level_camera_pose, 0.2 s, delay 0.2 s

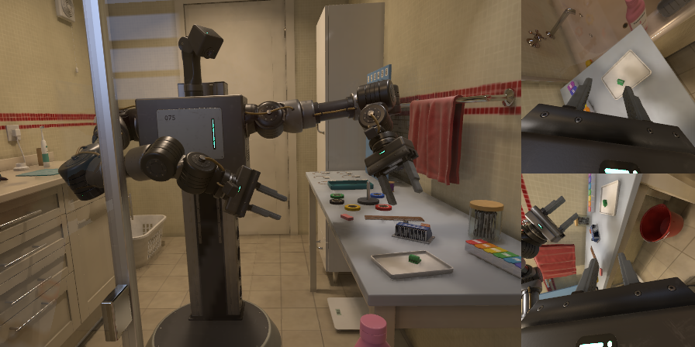R 34 213 762, 89 45 12, -37 84 -40, 36. L 318 184 734, 11 77 -63, -59 56 58, 56. Camera 337, -1 17 99, 100 4 0
R509553440589545512463584460036 L580546433511577437441556558056

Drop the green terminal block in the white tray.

done
